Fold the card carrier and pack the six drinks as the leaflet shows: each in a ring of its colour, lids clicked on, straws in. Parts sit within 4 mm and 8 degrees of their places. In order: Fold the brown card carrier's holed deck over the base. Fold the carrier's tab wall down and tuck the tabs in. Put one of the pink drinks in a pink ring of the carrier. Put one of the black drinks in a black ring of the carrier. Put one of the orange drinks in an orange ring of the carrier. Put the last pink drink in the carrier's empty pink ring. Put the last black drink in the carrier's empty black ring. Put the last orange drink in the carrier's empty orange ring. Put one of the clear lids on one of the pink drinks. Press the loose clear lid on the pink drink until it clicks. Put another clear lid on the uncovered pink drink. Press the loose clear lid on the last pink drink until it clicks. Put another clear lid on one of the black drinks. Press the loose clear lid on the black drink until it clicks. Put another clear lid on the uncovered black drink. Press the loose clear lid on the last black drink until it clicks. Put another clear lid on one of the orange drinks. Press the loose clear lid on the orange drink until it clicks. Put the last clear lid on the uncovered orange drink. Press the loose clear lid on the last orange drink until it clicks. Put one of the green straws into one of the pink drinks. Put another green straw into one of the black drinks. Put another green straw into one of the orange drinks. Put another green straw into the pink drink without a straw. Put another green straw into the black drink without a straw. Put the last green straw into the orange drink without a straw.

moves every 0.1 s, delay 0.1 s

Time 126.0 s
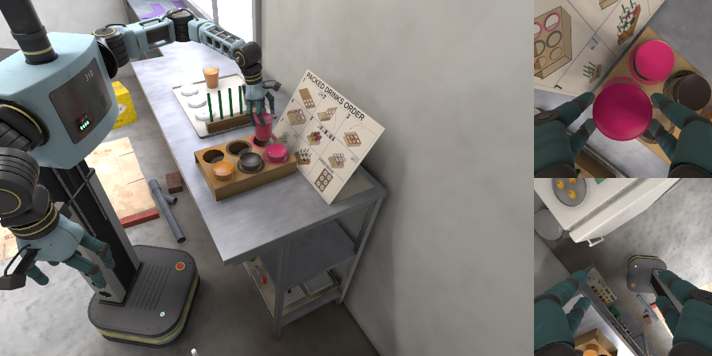C545 R415628320500600501400500505084t518450632i519550631m481550631r481450631e348606305 L496661489522597490460500408064t519540631i519459631m481459631r481539631e424602542

hold
hold
L499498501
L499498502
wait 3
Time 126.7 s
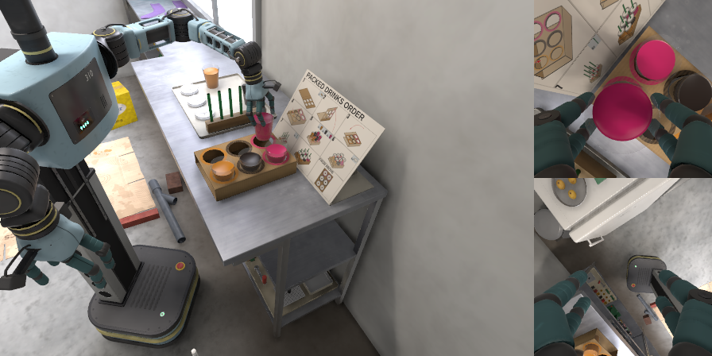C545 R415628320500600500400500505084t518450632i519550631m481550631r481450631e348606305 L496661489522597490460500408064t519540631i519459631m481459631r481539631e423602542

L499506500
L499515499
L498526499
L498533500
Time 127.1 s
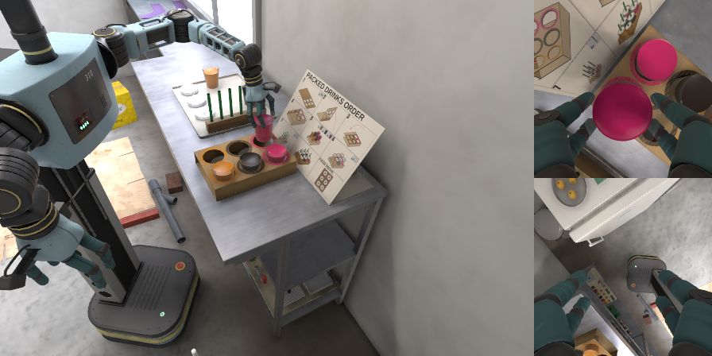C545 R415628320500600500400500505084t518450632i519550631m481550631r481450631e348606305 L496665489522597490460500408064t519540631i519459631m481459631r481539631e424603542

L498536500
L498535501
L498530500
L498523500
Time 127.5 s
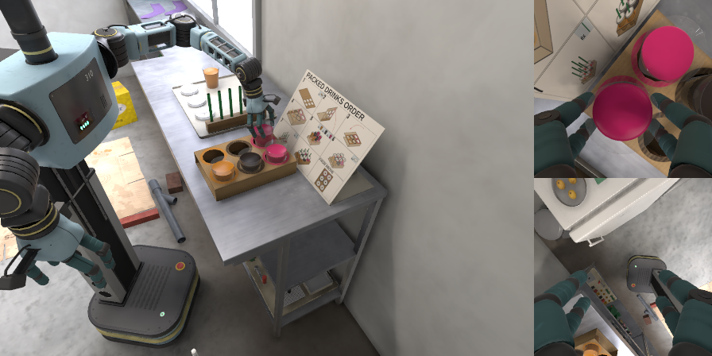C545 R415628320500600500400500505084t518450632i519550631m481550631r481450631e348606305 L496676489522597490460500408064t519540631i519459631m481459631r481539631e425606541

hold
hold
L499501501
hold
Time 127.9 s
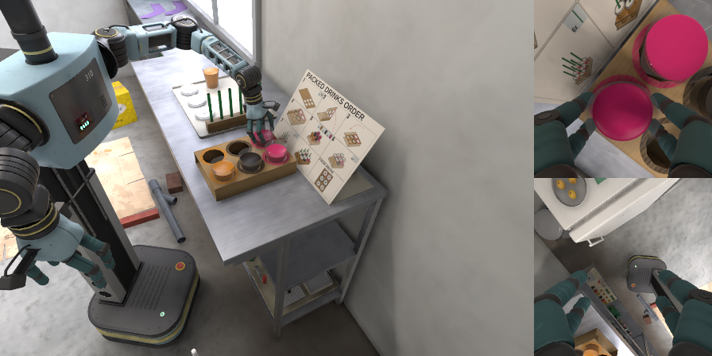C545 R415628320500600500400500505084t518450632i519550631m481550631r481450631e348606305 L496679489522597490460500408064t519540631i519459631m481459631r481539631e425607540

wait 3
L499500500t500497500i500506500m500506500r500494500
L499500500500499500500t499500500i500499500m500499500r500499500e503496498
Lt500502500i500498500m500498500r500502500e503496498
Lt500504500i500496500m500496500r500504500
